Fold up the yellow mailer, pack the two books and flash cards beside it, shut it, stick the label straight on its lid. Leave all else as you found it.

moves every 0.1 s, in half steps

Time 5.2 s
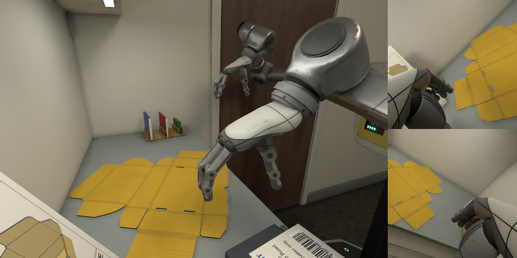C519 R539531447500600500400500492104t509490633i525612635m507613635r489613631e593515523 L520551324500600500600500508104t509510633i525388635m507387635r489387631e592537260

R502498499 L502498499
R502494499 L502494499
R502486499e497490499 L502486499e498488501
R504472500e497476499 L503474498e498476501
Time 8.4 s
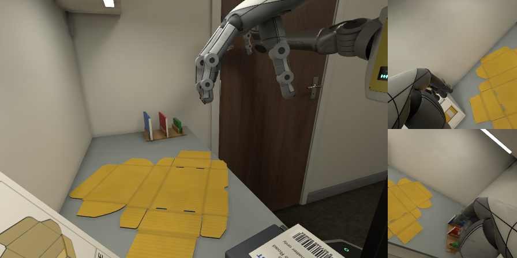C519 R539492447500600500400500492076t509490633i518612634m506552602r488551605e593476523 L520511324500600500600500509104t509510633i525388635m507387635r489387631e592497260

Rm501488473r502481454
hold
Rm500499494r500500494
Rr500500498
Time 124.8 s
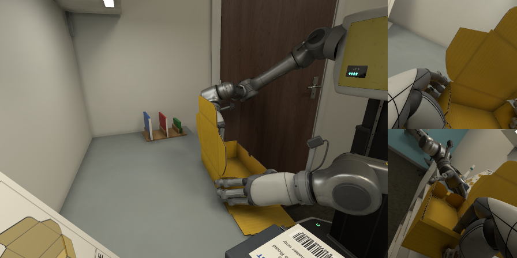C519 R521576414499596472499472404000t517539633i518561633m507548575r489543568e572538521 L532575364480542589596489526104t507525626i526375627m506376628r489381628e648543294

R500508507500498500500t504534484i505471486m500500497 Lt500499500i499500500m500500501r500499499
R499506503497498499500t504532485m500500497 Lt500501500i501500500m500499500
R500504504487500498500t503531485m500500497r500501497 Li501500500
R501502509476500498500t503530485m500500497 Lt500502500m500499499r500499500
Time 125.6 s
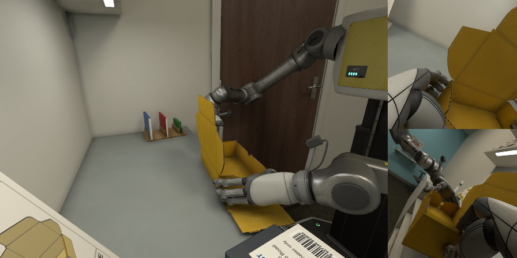C519 R521576416500588452501452412000t517542632i518562634m507549568r489546561e579543524 L532575364480542588596489527104t507528625i527373625m506373627r489379627e648544294

Rt503528487
Rt502528487 Lt500499500
Rt502528487 Lt500499501r499501500
Rt502528487
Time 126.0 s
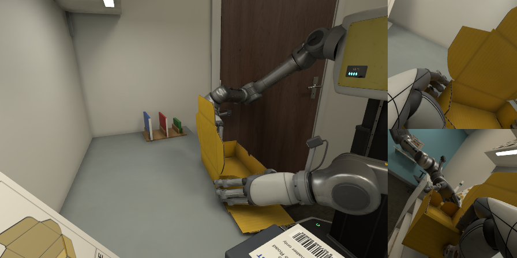C519 R521576415500588453501453412000t517542632i518562634m507549568r489546560e578543524 L532575364480542588596489527104t507526626i527373625m506373627r489379627e649544294

Rt502528487
Rt502528487 Lt500500499
R502496499t502528487
Rt502528487
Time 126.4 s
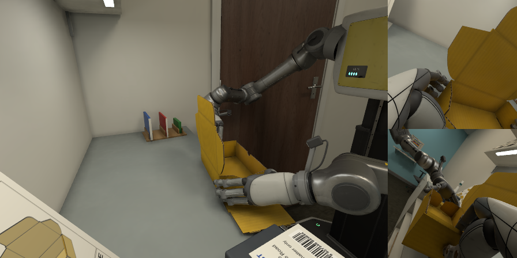C519 R521576415500588453501453412000t517542632i518562634m507549568r489546560e578543524 L532575364480542588596489527104t507526626i526373625m506373627r489379626e649544294

Rt502528487
Rt502528487
Rt502528487 Lt500501500
Rt502528487 Lt500500501i499502501m500501500r499501501
R503498498507502500500t501526489i505474487 Lt500504499i500499499m500498498r499497499
R505498492522502501500t501524490i505475488 Lt500504496i499495496m500493495r500491495
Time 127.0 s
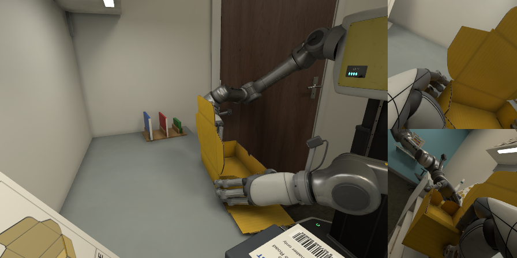C519 R521576415500590457500457410000t517542633i518562634m507549568r489546560e578542524 L532575364480542588596489527104t507526627i526372624m506373626r489378626e649544294

R505498490533502501500t501523490i505476488 Lt500505494i499493495m500493495r500491494
R504500491538502500500t501523491i505477489 Li498494495r500488491
R504502491539504499500t500522491 Lt500502497r500493494
R505504490539504499500t500522491i504479490 Lt500501498i500500501r500497497
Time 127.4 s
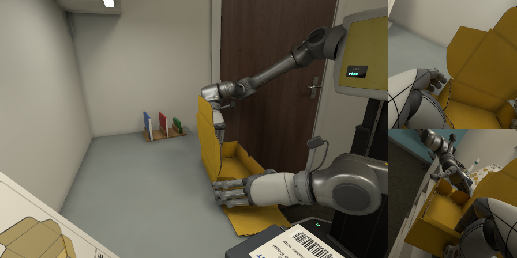C519 R521576414499599484498484401000t517541633i518560633m507548568r489546560e569536520 L532575364480542589596489527104t507531620i524365619m506367622r489365617e649544294

R505508492529502498500t500523490
R505516497513500499500t501523490i504481491 Lt500501499
R504522500504500500500t500523490
R504528500t501523490i503482492 Li500501500
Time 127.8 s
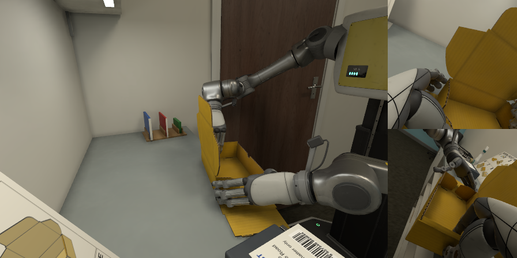C519 R521577414499600494498493400000t517540633i518559632m507549567r489546560e565533517 L532575364480542588596489527104t506532620i525366620m506367622r489366617e649544294

R504534500502500499500t502524490i503483493 Lt500500501
R504538500t502524490
R504538500502498496500t502524490 Li500502501
R504538500t503525490
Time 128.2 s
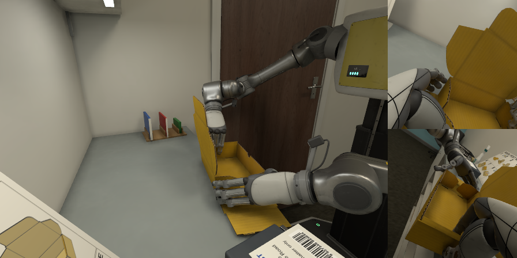C519 R521578413499600495499495400000t517539633i518558632m507549565r489546560e565533516 L532575364480542588596489527104t506531621i525365620m506367622r489366617e648544294

R505538501501500497500t502525490 Li500503502
Rt503525490
Rt503526490
Rt503526490 Li500503501
Rt503526490
Rt503526489 L502500503
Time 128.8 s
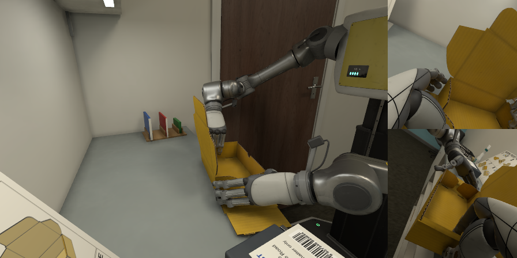C519 R521578413498600495499495400000t517538633i518557632m507549564r489546560e565533515 L532575364480542588596489527104t506531621i525367620m506367622r489366617e648544294

Rt503526489 L505500504i500503502
Rt503526489 L505500504i500503502
Rt503526489 L505500504
Rt503526489 L503500505
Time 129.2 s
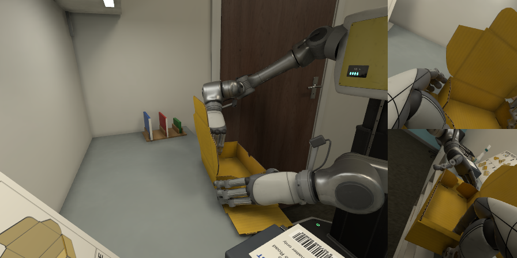C519 R521578413498600495499495400000t517538633i518557632m507549564r489546560e565533515 L533575365479542588596490527104t506531621i525366620m506367622r489366617e649545294

Rt503526489 Li500504503
Rt503526489 Li500505503
Rt503526490
Rt503526490
Rt503526490
R507532503498502497500t502525491i502487494 L499502505500502500500t500501498i500504502m500498498r500499499
R508514502495504496500t502522492i502489495 L495508503499504510500
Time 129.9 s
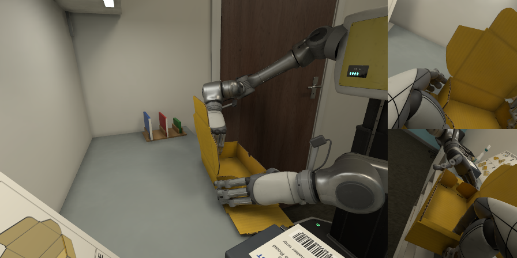C519 R521578413498600495498495400000t517538633i518557632m507549564r489546560e565534515 L533575365479542588596490527104t506532620i524366620m506366621r489366617e650545295

R510500501493506497500t502520493i502491496 L492512502496508521500t500502498i501503501r500498499
R510500501t502519494i502492497 L492514502496510524500t500503498i501501499m500498498r500498498
R509500499496502500500t502518494i501492497 L495510503497508523500
Rt501517494 L499504503498506515500i501501500m500499499
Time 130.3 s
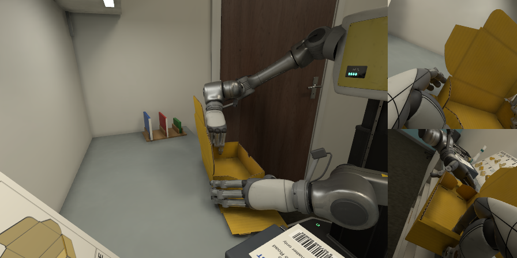C519 R522577413499600492495492400000t517538634i519559633m507549566r489546560e566534517 L531578364477541588597505523104t506534618i524365618m506364618r489364615e648544294

Rt501516495i500492497
Rt501515495i501492497 Li502502502
Rt501515495 Lt500498502i501499500m500502502r500501502
Rt501515495 Lt500496505i501499499m500505504r500504504
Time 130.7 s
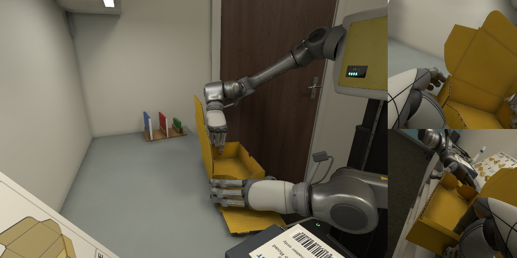C519 R522577413499600492495492400000t517538634i518559633m507549566r489546560e567535517 L531578364477541588597508522104t506534618i524363617m506364619r488363615e647543294

Rt501515495 Lt500496505i500499499m500505504r500505504
Rt501515495 Lt500496504m500505504r500506505
Rt501515495 Lt500495503m500501500r500503502
Rt501515495i501493497 Lt499495502i500503502m500502500
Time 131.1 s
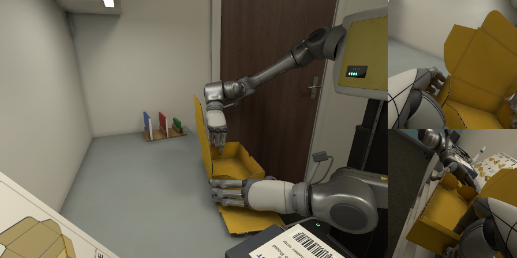C519 R522577413499600492495492400000t517538634i518559633m507549567r489546560e567535517 L531578364477541588597508521104t507529624i524362616m506367622r489370620e647543294

Rt501515495 Lt499496501
Rt501514495 L501498502t499497501
Rt501514495 Lt499497502
Rt501514495 L502496499t499498501
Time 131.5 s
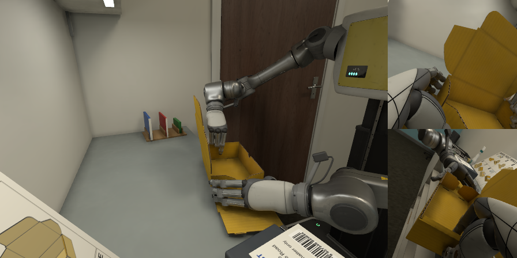C519 R522577413499600492495492400000t517538634i518559633m507549567r489546560e567535517 L531578364477541588597508521104t507527625i524362616m506369622r489370620e647542293

Rt501514495 L507490489t499502498i501502501m500498499r500497498
Rt501514495 L513478476497502502500t499505497i501501502m500500502r500499500
Rt501515495i502490497 L521450466483512510500i501503504m500501502
Rt501515495i502490496 L527428467470522520500i500504504m500504503r500503502
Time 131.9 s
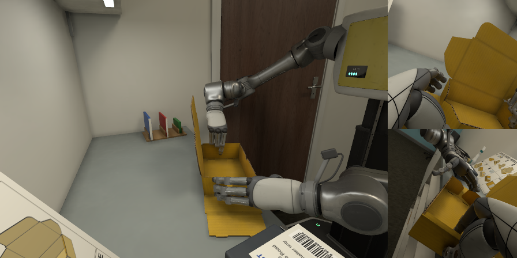C519 R522577413499600492495492400000t517539634i518560633m507549567r489546560e566535517 L533573360479545587598512517104t506530623i525364619m506368623r489368620e648535287

Rt501515495 L522434479465528524500i500506505
Rt501515496i501489496 L517450494463530525500t500498502i500502501m500501501r500503502
Rt501515495 L514460501462530526500t499493504i500503501m500502500
Rt501515495 L516462504461530524500t500497502i500503502m500503502r500502502
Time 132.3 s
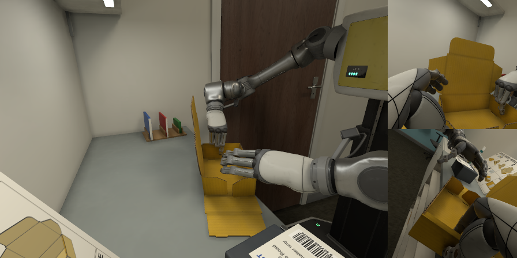C519 R522577413499600491495491400000t517539634i518560633m507549567r489546560e567535517 L537562357485563576595531492104t507528624i525370622m506371625r489372622e642511278

Rt501515495 L518462506461532524500t500496501i500504503
Rt501515495 L518466506465528524500i500503503r500501501
Rt501515495 L511478503480518513500t500498500i500502502
Rt501514495 Lt499499501i500502502m500502501
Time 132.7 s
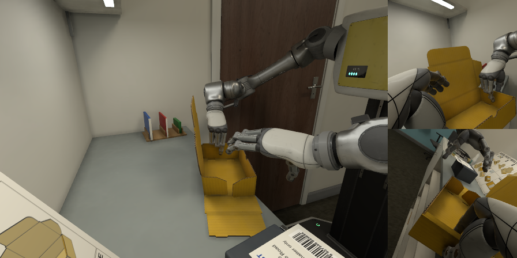C519 R522577413499600491495491400000t517539634i518560634m507549567r489546560e567535517 L540556356487578562585540467104t507523626i525373626m506374627r489373623e637494276

Rt501514495 L501498502500502500500t500501500i500501501m500500501
Rt500514495
Rt500514495 Lt500500499
Rt500514495
Rt500514495i502488495 Lt500498501i498502502m500509501r500503501
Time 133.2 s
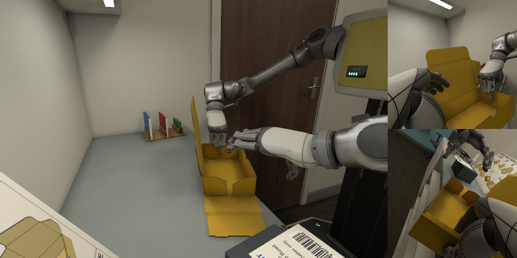C519 R522577413499600491495491400000t517539634i518560634m507549567r489546560e567535517 L540556357488578562585540466104t507523626i525375627m506374628r489373623e636493276

Rt500514495 Lt501494503i496506504m499538498r499524504
Rt500514495 Lt501490505i493509505m499569475r499568488
Rt500514495 Lt501489506i493510505m501562460r500575458
Rt500514495 Lt501492504i497506503m497533461r501549449
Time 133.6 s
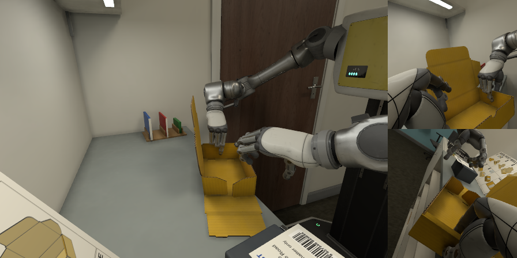C519 R522577413499600491495491400000t517539634i518560633m507549567r489546560e567535517 L540556357488578562585540466085t508514631i522386634m506441606r487441609e636493276

Rt500514495 Li495502501m500512477r502515464
Rt500514495 Lm501503490
Rt500514495 Lm501502495r501501494
Rt500514495 L499498503497502502500t500498500i499505501r500500497
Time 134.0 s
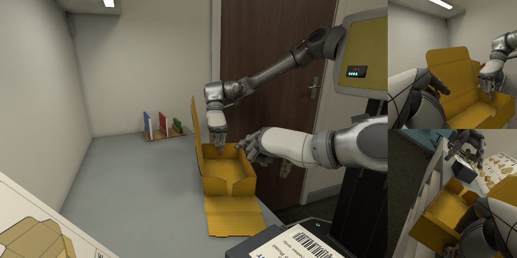C519 R522577413499600491495491400000t517539634i518560633m507549567r489546560e567535517 L540556357488578562585540466074t509510633i517388634m506452581r489457573e636493276

Rt500514495 L489498505486510511500t500497501
Rt500514495 L478498506475520517500t500493502i500510502m500500499r500500499
Rt500514495 L474498507472526519500t500497500i500503500m500501500r500501500
Rt500514495 L474498507471526522500t501495500i500504500m500500501r500500501
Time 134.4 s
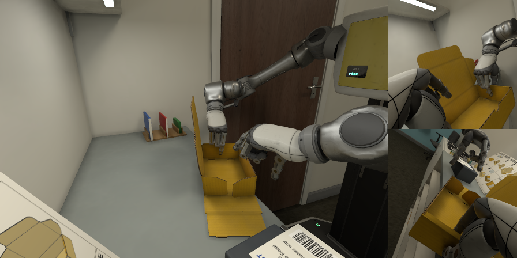C519 R522577413499600491495491400000t517539634i518559633m507549567r489546560e567535517 L536557357486585552575543450063t510504635i516397636m507453580r489457571e628486279

Rt500514495 L475498506471526522500t501494499i500503499m500500501
Rt500514495 L475498506470526520500t501492500i500505500
Rt500514495 L474498507472526519500t502491500i500505500
Rt500514495 L475500506473524521500t502490500i500506500r500500499
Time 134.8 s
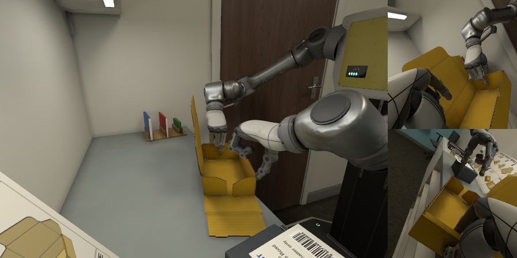C519 R522577413499600491495491400000t517539634i518560633m507549567r489546560e567535517 L529557357481591536557540428052t511496634i516402635m507453581r489456572e619479285

Rt499514495 L476498507471524522500t502490500i500508500
Rt499514495 L478498506470526520500t502491500i500510500
Rt499514495 L475498506472526519500t502491500i500511500
Rt499514495 L475502506473524521500t501497500i500510500
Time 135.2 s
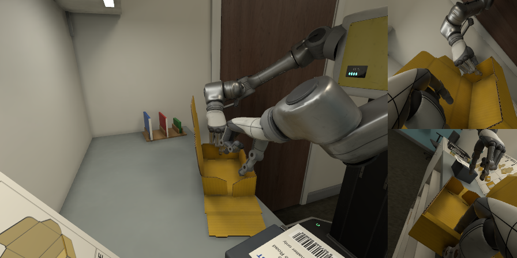C519 R522577413499600491495491400000t517539634i518560633m507549567r489546560e567535517 L524557358471593521536531412034t513484634i516413635m507453581r489456571e612473291

Rt499514496 L477502505471524522500t501496500
Rt499514496 L482506504472524519500t501494500i500505500
Rt499514496 L483514506475522517500t501492500i499505500
Rt499514495 L484526505482516513500t502491500i500505500
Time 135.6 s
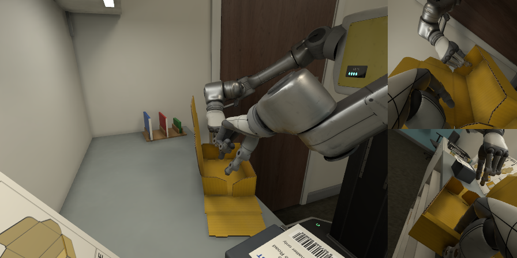C519 R522577413499600491495491400000t517539634i518560633m507549567r489546560e567535517 L518559358460591509516516403024t514477634i516421636m507453581r489456571e606471296

Rt499514495 L489544502491508508500t501497500i500505500
Rt499514495 L497558499t500497500i500506500
Rt499514495 L502564499498500501500t500499500i500503500
Rt499514495 L503558501t501493499i501507499m500500498r500500499
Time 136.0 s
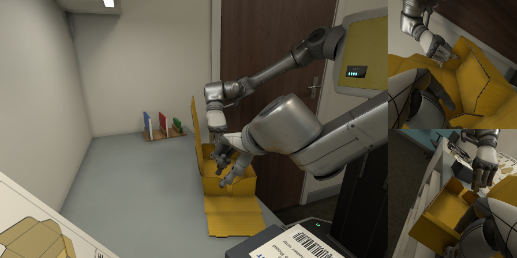C519 R522577413499600491495491400000t517539634i518560633m507549567r489546560e567535517 L516571358457590506512512401016t515472634i516427636m507453581r489456571e604480298

Rt499514495 L502534503500500500500t500499500i500502500m500500499r500500501
Rt499514495 Lt501497500i500505500r500500501
Rt499514495 Lt500498500m500500501
Rt499514495i502487494 L503498501t500497500i500505500
